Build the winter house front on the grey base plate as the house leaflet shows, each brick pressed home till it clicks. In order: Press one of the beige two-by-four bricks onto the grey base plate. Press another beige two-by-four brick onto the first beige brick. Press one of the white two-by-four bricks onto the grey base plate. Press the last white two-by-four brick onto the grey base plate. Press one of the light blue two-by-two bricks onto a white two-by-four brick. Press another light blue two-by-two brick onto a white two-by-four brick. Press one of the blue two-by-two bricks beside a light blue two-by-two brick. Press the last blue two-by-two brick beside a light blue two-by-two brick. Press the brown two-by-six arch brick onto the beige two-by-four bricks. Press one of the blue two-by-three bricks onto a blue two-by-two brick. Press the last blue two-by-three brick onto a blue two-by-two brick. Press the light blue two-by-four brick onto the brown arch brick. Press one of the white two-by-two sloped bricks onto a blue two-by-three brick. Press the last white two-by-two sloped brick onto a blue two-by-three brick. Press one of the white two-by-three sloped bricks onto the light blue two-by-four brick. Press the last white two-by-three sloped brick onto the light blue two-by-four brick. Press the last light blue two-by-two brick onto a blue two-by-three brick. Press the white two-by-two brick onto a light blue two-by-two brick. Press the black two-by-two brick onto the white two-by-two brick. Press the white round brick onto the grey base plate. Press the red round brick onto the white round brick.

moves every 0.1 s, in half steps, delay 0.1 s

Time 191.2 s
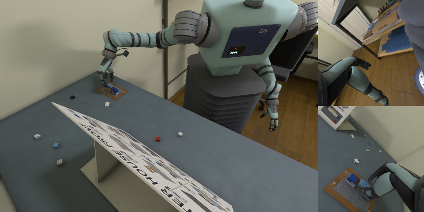C543 R433608411502600498435500424011t513523605i513556605m506537561e500583475 L650680398500600501488499599081t513510603i518411604m503410605e649598484

hold
Rt500503500i500499500
Rt500505500i500497500
Rt500505500
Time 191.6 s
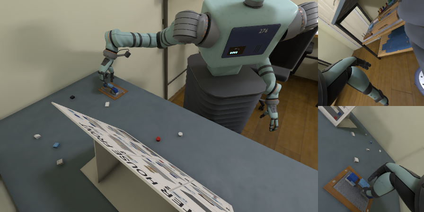C543 R433608411500600500435500424009t513524605i513556605m506537562e500583475 L650680398500600501488499599081t513510603i518411604m503410605e649598484

Rt500505500i500496500
Rt500505500i500496500
Rt500505500i500496500
Rt500505500i500496500
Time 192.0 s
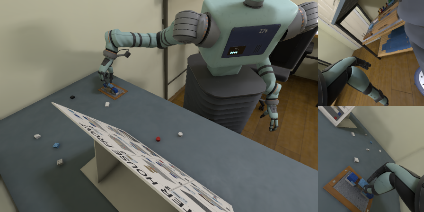C543 R433608411500600500435500424001t513530605i513551605m506537562e500583475 L650680398500600501488499599081t513510603i518411604m503410605e649598484

Rt500505500i500496500
Rt500505500i501496500
Ri501496500
Ri501496500
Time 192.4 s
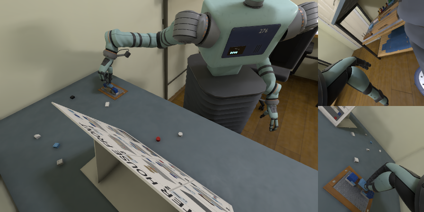C543 R433608411500600500435500424000t513535605i514547605m506537562e500583475 L650680398500600501488499599081t513510603i518411604m503410605e649598484

Ri500495500
R500502500t500505499i500497499
R500508500t500506498i500495498m500500498
R500510498m500500497
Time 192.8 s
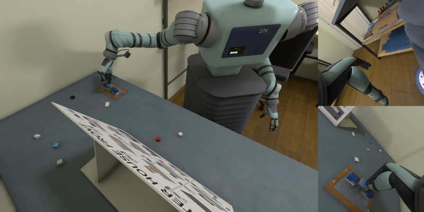C543 R433608411500600500435500424000t513536605i514545606m506537562e500583475 L650680398500600501488499599081t513510603i518411604m503410605e649598484

R500516498t501508497i501493498
R498522500t501507497m500500497
R498526500
R496532501m500500497
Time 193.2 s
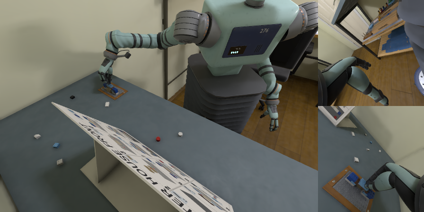C543 R433609411499600500435499424000t512537605i514545606m506537558e501584474 L650680398500600501488499599081t513510603i518411604m503410605e649598483

R496534501
Rt501508498m500500498
Rt501509498
hold
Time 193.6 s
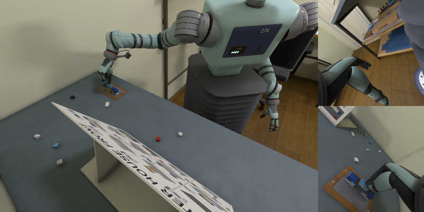C543 R433609411498600499435498424000t512536605i514544606m506537556e500584474 L650680398500600501488499599081t513510603i518411604m503410605e649598483

hold
hold
hold
hold
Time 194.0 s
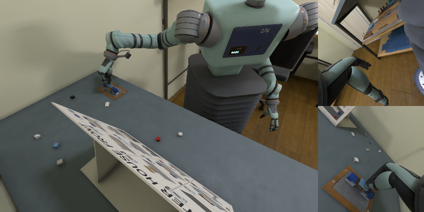C543 R433609411498600499435498424000t512537605i514544606m506537555e500584474 L650680398500600501488499599081t513510603i518411604m503410605e649598484

hold
hold
R496536501
hold
hold
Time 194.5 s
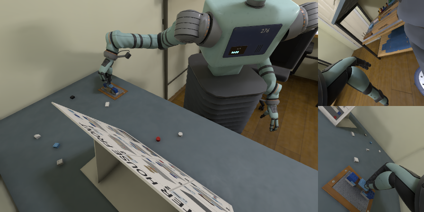C543 R433609411498600499435498424000t512536605i514544606m506537555e500585474 L650680398500600501488499599081t513510603i518411604m503410605e649598484

Rt501506497i501496498
Rt501509497i501494498
Rt501508497i501495498
R498536502
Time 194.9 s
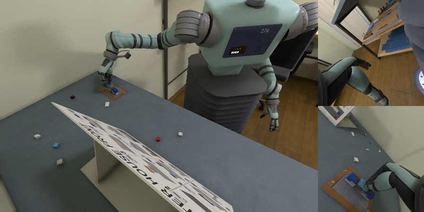C543 R432609411498600499435498424000t512535605i514543605m506537555e500585474 L650680398500600501488499599081t513510603i518411604m503410605e649598484

hold
R498534502
R500526502
R500516502
R502502500e502502500
R502490498e498496502
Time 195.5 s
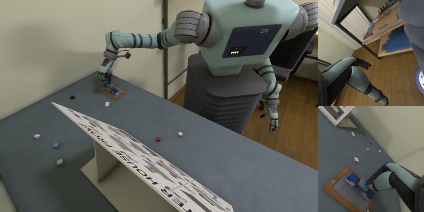C543 R433609411499600499435499424000t512536605i514544605m506537555e500584475 L650680398500600501488499599081t513510603i518411604m503410605e649598484

R501482492500502498500
R496476482
R487482465500508500500
R481494446500516500500t501507498
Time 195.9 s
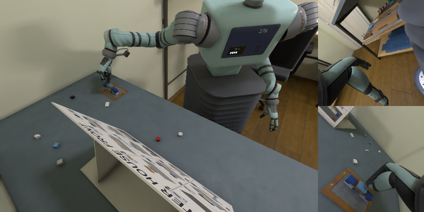C543 R432606410500600500435500424000t512536605i514545605m506537555e498582475 L650680398500600501488499599081t513510603i518411604m503410605e649598484

R472502429500522500500t501501499i500499499m500500501
R467506418500528500500t500491500i499507500m500500505e431512453
R463508408500534502500t501485500i499513500m500499506e423516436
R463508402500538502500t500485500m500498504e419512426
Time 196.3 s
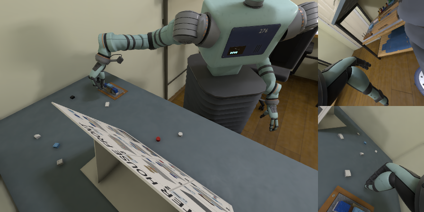C543 R427606395501600500423501436000t512535605i514546605m506537557e485582467 L650680398500600501488499599081t513510603i518411604m503410605e649598484

R465508404500538502500m500500503e423506420
R466508410500534502500i500504500e432504416
R469506421500528502500e445502421
R475504433498524502500
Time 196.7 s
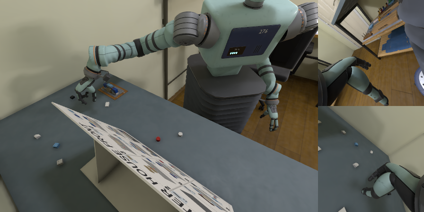C543 R418609374500600500409501459013t512521605i513558605m506536562e469583450 L650680398500600501488499599081t513510603i518411604m503410605e649598484

R480504444498520502500
R484506456500514500500
R490508471500508500500
R496508482
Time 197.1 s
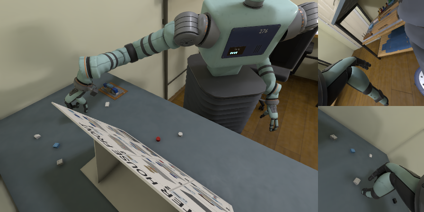C543 R414611361500600500403501474015t513520605i513559605m506537562e461583436 L650680398500600501488499599081t513510603i518411604m503410605e649598484

R499504492
hold
R502498502
hold
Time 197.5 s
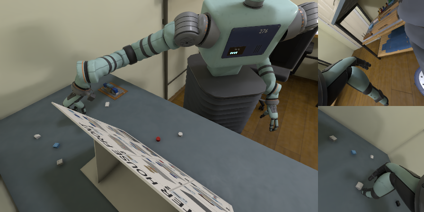C543 R413613359500600500403500475015t513520605i513559605m506537562e461584433 L650680398500600501488499599081t513510603i518411604m503410605e649598484

hold
R503508495
R505520491
R503522494500498500500
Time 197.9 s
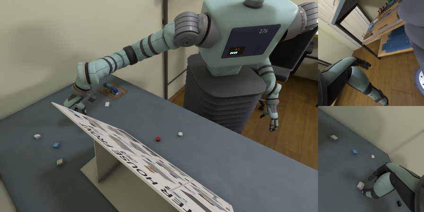C543 R413614358500600500403500475015t513520605i513559605m506537562e461584433 L650680398500600501488499599081t513510603i518411604m503410605e649598484

R504518497
R502514502
R502508502
hold
